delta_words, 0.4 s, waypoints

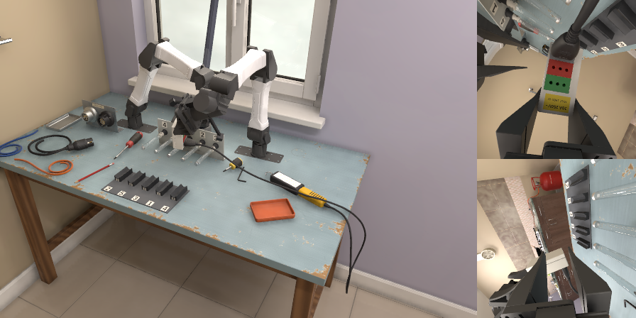R -209 672 1303, -41 37 -84, 16 93 33, 41. L -182 633 1201, -88 39 28, -20 24 -95, 50. Camera 853, 2 53 85, 100 -3 0

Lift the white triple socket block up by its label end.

R right 52 down 6 near 28 tipnear 2 ccw 8 tipleft 9 L left 2 up 4 away 4 tipaway 2 ccw 1 tipleft 2 close 10
